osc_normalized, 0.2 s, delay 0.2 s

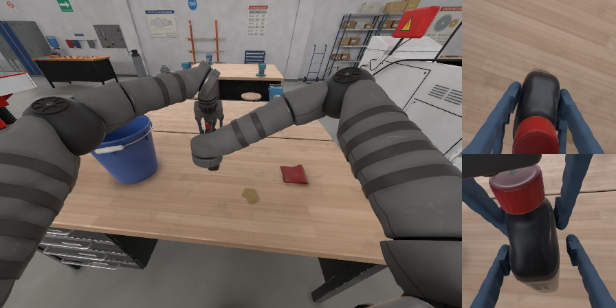R 654 -49 196, 83 -10 -54, -13 -99 0, 85. L 685 -54 233, 29 -4 -96, -13 -99 0, 57. Camera 105 -18 580, 77 -16 -62, -20 -98 0

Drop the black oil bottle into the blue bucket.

[-0.112, 0.011, 0.000, 0.000, 0.000, 0.000, -0.37, 0.000, 0.000, 0.000, 0.000, 0.000, 0.000, 0.24]
